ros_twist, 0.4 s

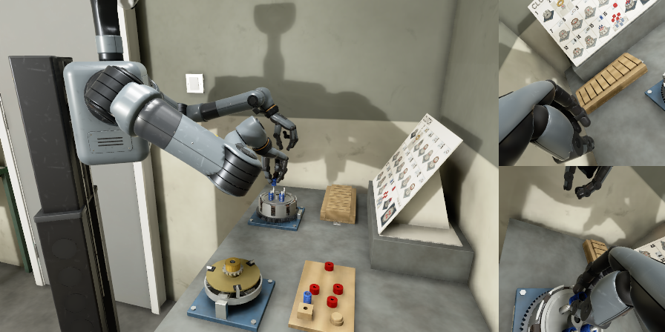R 521 75 138, 2 3 -100, 91 40 3, 8, tips 17 35 123, 25 59 124, 6 59 124, -13 42 57. L 625 255 204, 0 1 -100, -86 51 0, 13, tips 17 -32 124, 25 -62 124, 6 -61 124, -13 -40 66. Base. Camera 194 -963 524, 22 93 -30, 97 -23 -1

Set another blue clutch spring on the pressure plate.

right_twist: {linear: {x: 0.000, y: -0.001, z: -0.078}, angular: {x: 0.01, y: -0.01, z: 0.01}}
right_gripper: {position: 0.000}
right_thumb: {thumb_x: -0.002, thumb_y: -0.007, thumb_z: 0.004}
right_index: {index_x: 0.002, index_y: 0.004, index_z: 0.003}
right_middle: {middle_x: 0.000, middle_y: 0.003, middle_z: 0.001}
right_ring: {ring_x: -0.001, ring_y: 0.004, ring_z: -0.004}
left_twist: {linear: {x: 0.000, y: 0.000, z: 0.000}, angular: {x: 0.00, y: 0.00, z: 0.00}}
left_gripper: {position: 0.013}
left_thumb: {thumb_x: 0.000, thumb_y: 0.000, thumb_z: 0.000}
left_index: {index_x: 0.000, index_y: 0.000, index_z: 0.000}
left_middle: {middle_x: 0.000, middle_y: 0.000, middle_z: 0.000}
left_ring: {ring_x: 0.000, ring_y: 0.000, ring_z: 0.000}
cmd_vel: {linear: {x: 0.000, y: 0.000}, angular: {z: 0.000}}
